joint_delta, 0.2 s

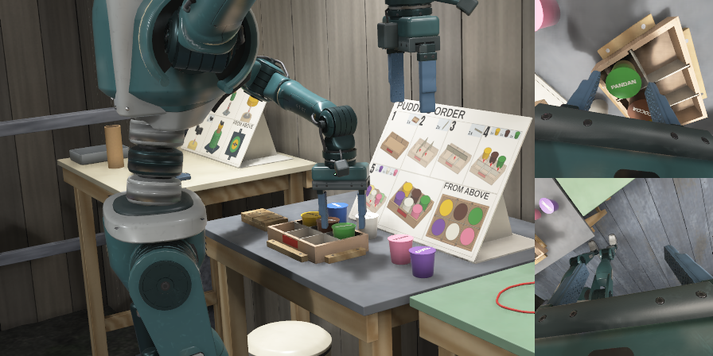R joints -11 114 21 123 -66 85 -142, 340 -339 1174, 0 0 -100, 0 -100 0, 110. L joints 57 37 -91 109 -123 80 138, 362 119 861, 1 0 -100, -89 46 -1, 66. Torso joints 500. Base. Camera -132 -1571 1367, 19 96 -22, 98 -21 -6

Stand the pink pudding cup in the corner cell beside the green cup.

L518507514525522525493503 B500500500
